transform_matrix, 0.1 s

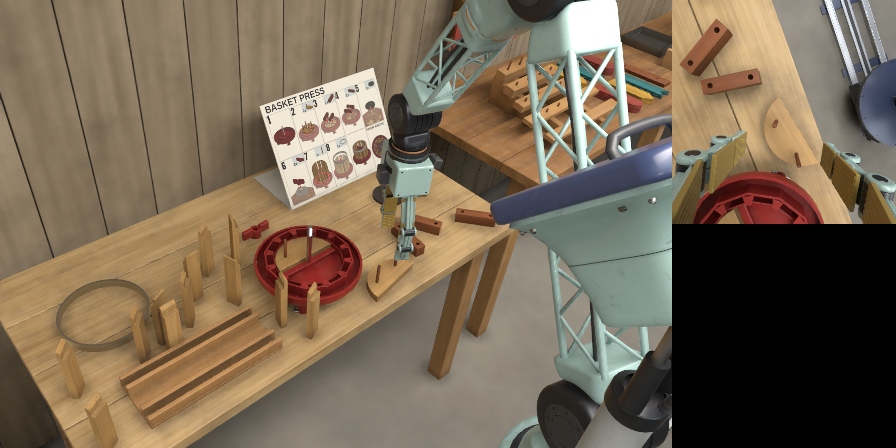R 631 -186 139, 0 0 -100, -88 48 0, 105. Base. Camera -66 687 1096, 55 -53 -64, -66 -75 6
matrix: -0.479 -0.878 -0.003 0.631 -0.878 0.479 -0.001 -0.186 0.003 0.002 -1.000 0.139; gripper: 0.105
base: 0.000 0.000 0.000

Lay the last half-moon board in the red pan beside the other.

matrix: -0.756 -0.654 -0.003 0.631 -0.654 0.756 0.000 -0.182 0.003 0.002 -1.000 0.140
